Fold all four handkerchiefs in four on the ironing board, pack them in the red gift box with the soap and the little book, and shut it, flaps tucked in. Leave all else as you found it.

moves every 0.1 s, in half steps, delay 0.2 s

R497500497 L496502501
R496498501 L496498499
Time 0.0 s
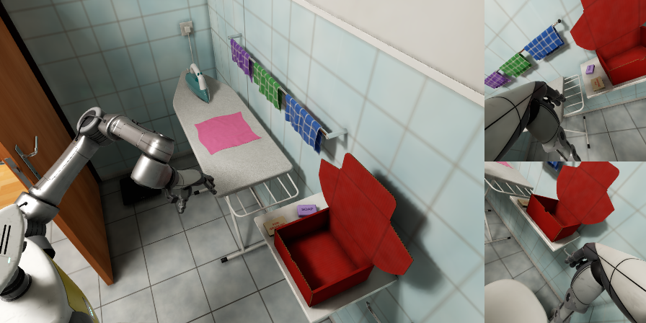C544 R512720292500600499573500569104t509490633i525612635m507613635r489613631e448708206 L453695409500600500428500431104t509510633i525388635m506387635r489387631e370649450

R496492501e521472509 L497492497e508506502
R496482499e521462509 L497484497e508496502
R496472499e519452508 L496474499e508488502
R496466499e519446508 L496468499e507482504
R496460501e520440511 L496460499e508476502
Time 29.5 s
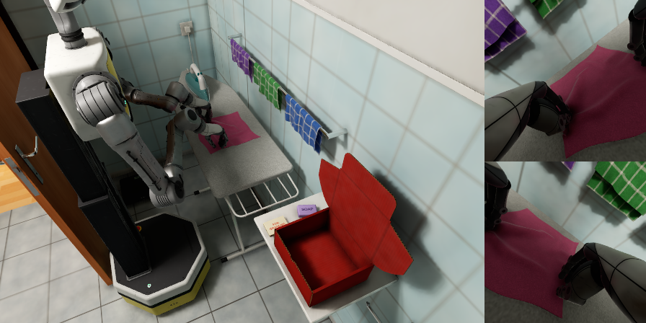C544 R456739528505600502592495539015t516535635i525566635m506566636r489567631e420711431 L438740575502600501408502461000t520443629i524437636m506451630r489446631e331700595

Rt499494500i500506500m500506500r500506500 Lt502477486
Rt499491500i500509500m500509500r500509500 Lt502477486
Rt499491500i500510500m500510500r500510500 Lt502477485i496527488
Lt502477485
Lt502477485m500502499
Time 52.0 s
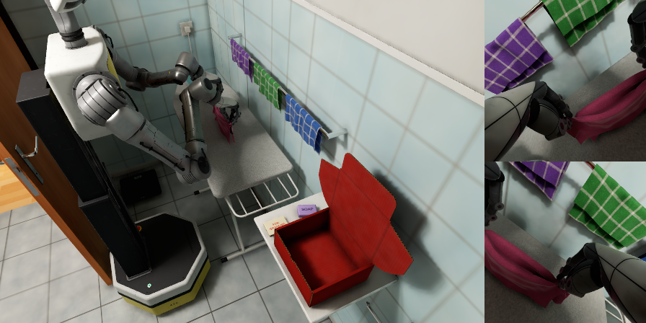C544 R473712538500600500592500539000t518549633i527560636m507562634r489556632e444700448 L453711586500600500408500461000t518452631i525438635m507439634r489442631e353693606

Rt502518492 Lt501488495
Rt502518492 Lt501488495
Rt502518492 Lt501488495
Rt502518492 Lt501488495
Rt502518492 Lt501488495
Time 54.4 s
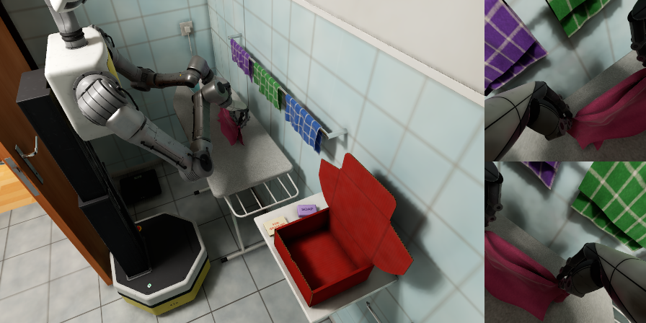C544 R484721542495600498592506539000t518549633i527560636m507562634r489556632e447697451 L464721590495600498408495461000t518452631i525438635m507439634r489442631e361693605

R525518508499500504500t502518492e533476501 L527516508499500504500t501488495
R525518508499500504500t502518492e521482507 L527518508499500504500t501488495
R525516508t502518492e512488511 L525516508499500504500t501488495
R525516508501500504500t502518492 L522516509t501488495
R525518508499500504500t502518492 L524518510500500502500t501488495
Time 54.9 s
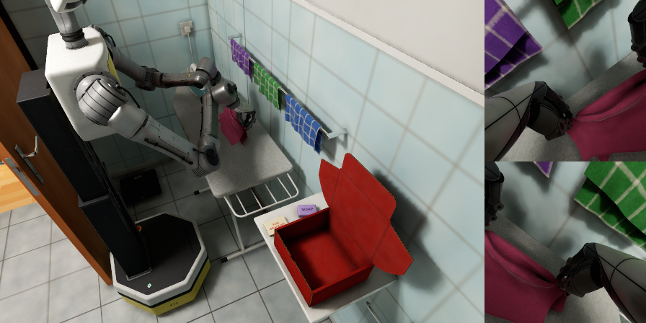C544 R491726545491600496592510539000t518549633i527560636m507562634r489556632e453693452 L471726593491600496408491461000t518452631i525438635m507440634r489442631e367692604

R524518510500500502500t502518492 L524520510497500503500t501488495
R524520510500500502500t502518492 L525518508t501488495
R525520508499500504500t502518492 L525518508500500502500t501488495
R525520508499500504500t502518492 L525520508499500504500t501488495
R525520508t502518492 L524520510t501488495
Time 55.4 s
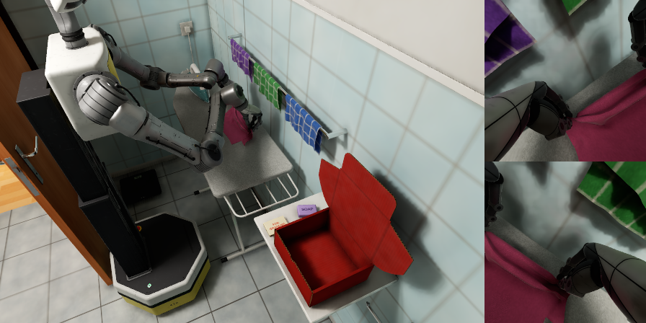C544 R498732548487599495591514539000t518549633i527560636m507562634r489556632e455690456 L478732596488599494409487461000t518452631i525438635m507440634r489442631e374691603

R523522507500500502500t502518492 L523522507500500502500t501488495
R521522507t502518492 L521522507500500502500t501488495
R519520506500500502500t502518492 L517518506t501488495
R516516504t502518492 L513516505500500500500t501488495
R510510502t502518492 L510510502t501488495
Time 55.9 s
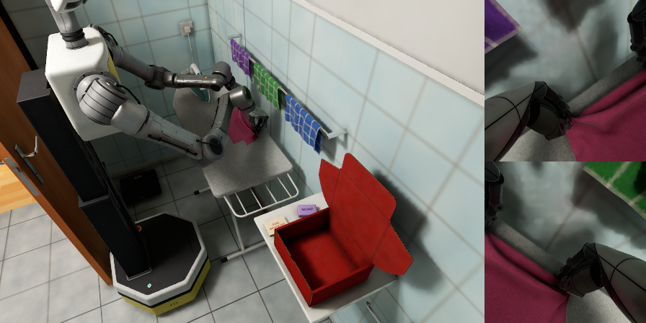C544 R504738551485599494591517539000t518549633i527560636m507562634r489556632e456688461 L484738599485599493409484462000t518452631i525438635m507440634r489442631e380690601

R504506501t502518492 L506506499500500500500t501488495
R502502499t502518492 L502502499t501488495
Rt502518492 Lt501488495
Rt502518492 Lt501488495
Rt502518492 Lt501488495
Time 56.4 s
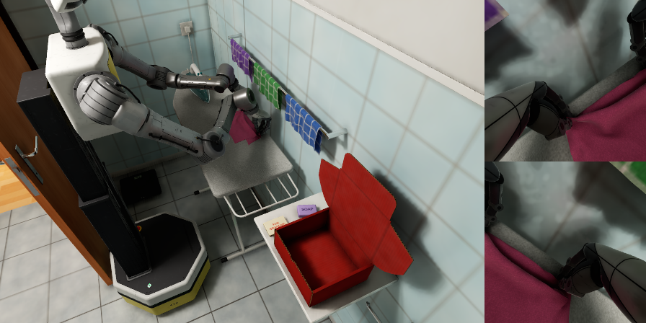C544 R506740552484599493591517539000t518549633i527560636m507562634r489556632e456687462 L486740600485599493409483462000t518452631i525438635m507440634r489442631e382689600

Rt502518492 Lt501488495
Rt502518492 Lt501488495
Rt502518492 Lt501488495
Rt502518492 Lt501488495
Rt502518492 Lt501488495
Rt502518492 Lt501488495
Rt502518492 Lt501488495
Rt501517492i496486494 Lt501488495
Rt500509496i497491496m500498500r500502500 Lt501488495
Rt499497500i498498498m500499501r500505500 L499496498502500499500t500489496i498510497
R499498498502500499500t498489501i498502499m500500501r500507500 Lt500495498i499507498m500501499r500498500
R497496497503500497500m500500501r500504500 L499498498501500496500t498506502i499500500m500497501r500494500
R497496497501502496500t498489501i499505500m500503501r500505500 L499496498501500496500t498511502i500497500m500495501r500493500
R497496497501502496500t499496500i500503500m500502500r500503500 Lt498512502
